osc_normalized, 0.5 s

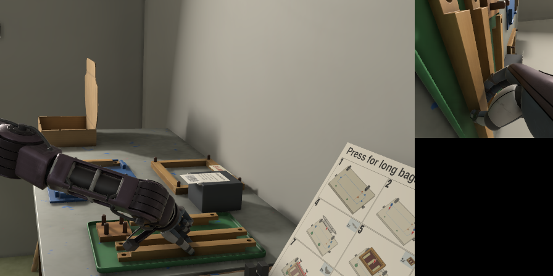R 536 -542 20, 63 -19 -75, 29 96 0, 18, tips 13 24 104, 20 55 105, 5 55 105, -8 34 54, -18 33 49. Base. Camera -7 -1376 474, 56 80 -22, 83 -56 5

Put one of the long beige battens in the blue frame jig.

[-0.037, 0.229, 0.394, 0.000, 0.008, 0.165, 0.93, -0.004, -0.025, 0.024, -0.001, 0.003, 0.003, -0.001, 0.008, 0.011, 0.000, 0.000, -0.017, -0.003, 0.003, -0.014, 0.000, 0.000, 0.000]
